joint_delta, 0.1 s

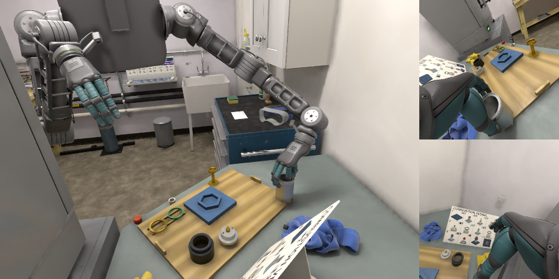R joints 16 7 -18 136 11 -99 31, 467 -91 433, 12 31 -94, 99 3 14, 96, tips 15 -12 123, 21 106 124, 4 106 125, -13 107 122. L joints 32 45 -40 54 98 -70 -97, 513 399 98, 0 -1 -100, -17 99 -1, 69, tips 15 -5 124, 24 -89 125, 6 -89 125, -10 -40 67. Torso joints 600. Base. Camera 1035 -87 589, -84 34 -43, 41 91 -7

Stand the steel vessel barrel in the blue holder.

Rt500500500i500500500r500500500 L503490500482497503488493t500495500i500505500m501505500r500500500 B500500500
